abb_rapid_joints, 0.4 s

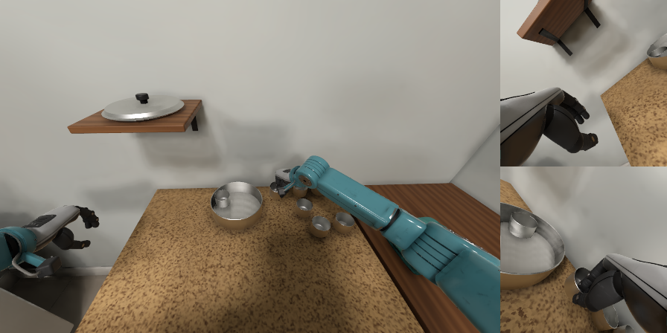R joints 67 28 -58 82 37 -62 32, 657 -144 858, 10 2 -100, 96 25 10, 1, tips 15 36 125, 20 49 125, 4 54 125. L joints 54 97 -62 137 24 -49 80, 459 388 932, 30 4 -95, -95 -12 -30, 31, tips 15 -24 124, 21 -70 126, 4 -70 125. Torso joints 253. Base. Head -3 35. Camera 178 -4 1324, 81 -4 -58, -5 -100 0
T_ROB_R: MoveAbsJ [66.6,27.9,-57.6,82.1,36.9,-62.2,32.5], vmax, fine, tool0;
T_ROB_R: g_MoveTo 0.9;
T_ROB_R: Set_thumb [14.9,36.0,124.7];
T_ROB_R: Set_index [20.4,49.5,125.2];
T_ROB_R: Set_middle [4.0,54.4,124.9];
T_ROB_L: MoveAbsJ [53.8,96.6,-62.0,136.7,23.6,-48.7,79.6], vmax, fine, tool0;
T_ROB_L: g_MoveTo 30.8;
T_ROB_L: Set_thumb [15.0,-23.9,124.4];
T_ROB_L: Set_index [20.7,-69.8,125.8];
T_ROB_L: Set_middle [4.4,-69.6,125.4];
Set_torso [253.1];
Set_base [0.0,0.0,0.0];
Set_head [-2.8,35.4];

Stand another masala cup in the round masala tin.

T_ROB_R: MoveAbsJ [70.8,24.5,-58.5,80.6,38.8,-65.8,32.7], vmax, fine, tool0;
T_ROB_R: g_MoveTo 0.0;
T_ROB_R: Set_thumb [16.5,46.5,121.6];
T_ROB_R: Set_index [20.3,48.9,124.0];
T_ROB_R: Set_middle [4.1,52.2,123.9];
T_ROB_L: MoveAbsJ [53.7,96.5,-62.2,136.6,23.4,-48.6,79.7], vmax, fine, tool0;
T_ROB_L: g_MoveTo 30.5;
T_ROB_L: Set_index [20.7,-69.0,125.8];
T_ROB_L: Set_middle [4.4,-68.8,125.3];
Set_torso [254.0];
Set_head [-2.8,35.3];
